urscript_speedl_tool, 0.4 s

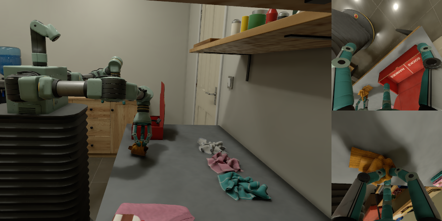R -100 374 1030, 1 93 -35, 2 -36 -93, 7, tips 0 -10 148, 11 8 147, -10 7 149. L -316 244 1451, 0 100 0, 17 0 98, 142, tips 0 82 147, 71 -41 147, -71 -41 147. Base. Camera 443, 1 20 98, 100 -4 0

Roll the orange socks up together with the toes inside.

speedl(in_tool([-0.002, -0.039, -0.013, -0.55, 0.10, -0.16]), a=5) # right
rq_move(255) # right
set_thumb([0.000, 0.000, 0.000]) # right
set_index([0.000, 0.000, 0.000]) # right
set_middle([0.000, 0.000, 0.000]) # right
speedl(in_tool([0.000, 0.000, 0.000, 0.00, 0.00, 0.00]), a=5) # left
rq_move(0) # left
set_thumb([0.000, 0.000, 0.000]) # left
set_index([0.000, 0.000, 0.000]) # left
set_middle([0.000, 0.000, 0.000]) # left
set_base([0.000, 0.000, 0.000])
